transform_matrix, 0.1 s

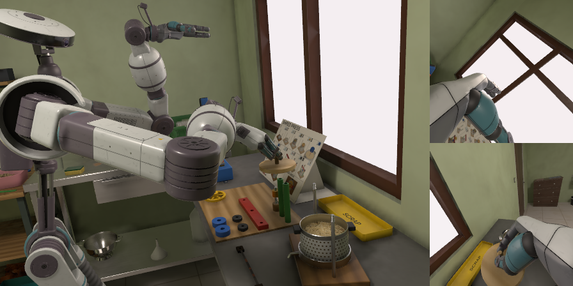R 678 -305 275, 66 0 -75, -1 -100 -1, 0, tips 23 43 153, 27 70 155, 8 56 79. L 610 95 720, 71 -69 -17, -69 -72 3, 119, tips 21 14 152, 30 -130 154, 6 -130 154. Base. Camera 109 -1245 631, 35 90 -26, 92 -38 -11
right matrix: 0.747 -0.014 0.664 0.678 -0.015 -1.000 -0.004 -0.305 0.664 -0.007 -0.747 0.275; gripper: 0.000; thumb: 0.023 0.043 0.153; index: 0.027 0.070 0.155; middle: 0.008 0.056 0.079
left matrix: 0.143 -0.692 0.707 0.610 -0.100 -0.721 -0.686 0.095 0.985 0.028 -0.172 0.720; gripper: 0.119; thumb: 0.021 0.014 0.152; index: 0.030 -0.130 0.154; middle: 0.006 -0.130 0.154
base: 0.000 0.000 0.000

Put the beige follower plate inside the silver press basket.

right matrix: 0.746 -0.058 0.664 0.670 -0.048 -0.998 -0.033 -0.358 0.664 -0.007 -0.747 0.283; thumb: 0.029 0.065 0.145; index: 0.028 0.048 0.146; middle: 0.008 0.055 0.079
left matrix: 0.142 -0.692 0.708 0.610 -0.099 -0.722 -0.685 0.095 0.985 0.027 -0.171 0.720
